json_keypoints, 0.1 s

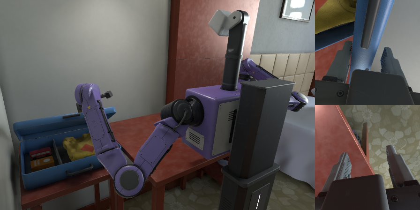R 300 -450 232, 0 0 -100, -18 -98 0, 60. L 393 495 248, 75 -16 -64, 65 3 76, 50. Base. Camera -493 684 587, 80 -50 -32, -52 -85 4
{"right": {"points": [299.7, -449.9, 352.4, 306.9, -410.6, 232.4, 292.9, -489.4, 232.4]}, "left": {"points": [302.1, 513.6, 324.7, 415.2, 495.9, 274.6, 369.9, 493.6, 221.6]}, "base": [0.0, 0.0, 0.000]}

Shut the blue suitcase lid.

{"right": {"points": [299.6, -450.1, 352.5, 306.9, -410.8, 232.5, 292.8, -489.6, 232.5]}, "left": {"points": [280.0, 518.7, 291.8, 395.2, 495.8, 249.1, 353.2, 493.5, 193.7]}, "base": [0.1, 0.0, 0.000]}
